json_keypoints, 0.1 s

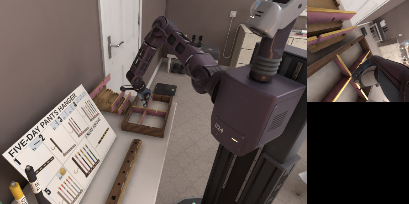R 98 -532 833, -12 40 -91, -65 -72 -23, 0, tips 13 35 105, 20 42 105, 5 42 105, -8 35 51, -18 34 46. Base. Camera 585 283 1467, -46 -70 -54, -85 52 6
{"arm": {"points": [112.6, -579.9, 942.0, 104.9, -525.0, 835.2, 91.9, -539.5, 830.5], "thumb": [12.8, 35.2, 104.5], "index": [20.3, 41.8, 105.2], "middle": [5.2, 41.7, 105.2], "ring": [-8.3, 34.6, 51.1], "little": [-18.1, 33.9, 46.2]}, "base": [0.0, 0.0, 0.000]}

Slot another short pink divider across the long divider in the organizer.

{"arm": {"points": [112.5, -580.0, 952.5, 104.8, -525.1, 845.6, 91.8, -539.6, 841.0], "thumb": [12.8, 38.2, 103.5], "index": [19.3, 40.8, 105.2], "middle": [5.2, 40.7, 104.2], "ring": [-8.3, 34.6, 50.9], "little": [-17.9, 34.0, 46.2]}}
